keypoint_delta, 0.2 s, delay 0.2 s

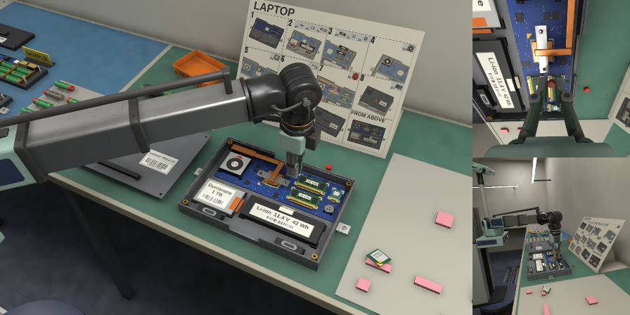R 86 759 651, 0 100 0, 48 0 88, 12. Base. Camera 820, -4 74 67, 100 6 0

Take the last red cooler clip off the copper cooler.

R611509528505500510494500489 B500500500
